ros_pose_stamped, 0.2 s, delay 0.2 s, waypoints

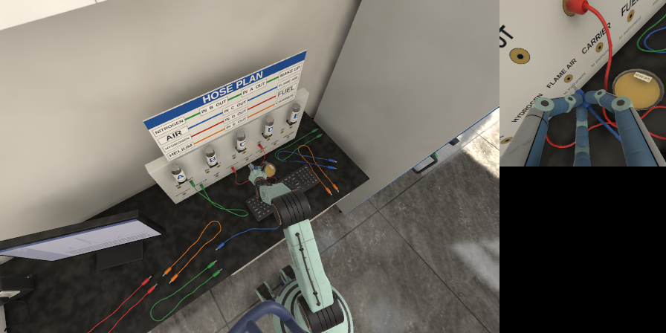R 636 -172 88, 76 -28 -59, -65 -29 -71, 8, tips 0 -9 144, 12 5 145, -13 6 145. Base. Camera 168 169 1216, 39 -26 -89, -54 -84 1
pose: {position: {x: 0.6361, y: -0.1723, z: 0.0878}, orientation: {x: -0.679, y: 0.576, z: -0.426, w: 0.159}}
gripper: {position: 0.0083}
thumb: {thumb_x: 0.0000, thumb_y: -0.0094, thumb_z: 0.1442}
index: {index_x: 0.0121, index_y: 0.0054, index_z: 0.1453}
middle: {middle_x: -0.0125, middle_y: 0.0056, middle_z: 0.1453}
base: {forward: 0.0000, left: 0.0000, turn_left: 0.000}

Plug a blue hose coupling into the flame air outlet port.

pose: {position: {x: 0.6582, y: -0.1754, z: 0.0746}, orientation: {x: -0.688, y: 0.562, z: -0.430, w: 0.161}}
gripper: {position: 0.0000}
thumb: {thumb_x: 0.0000, thumb_y: -0.0018, thumb_z: 0.1402}
index: {index_x: -0.0039, index_y: -0.0026, index_z: 0.1363}
middle: {middle_x: 0.0035, middle_y: -0.0014, middle_z: 0.1363}
base: {forward: 0.0000, left: -0.0002, turn_left: 0.000}
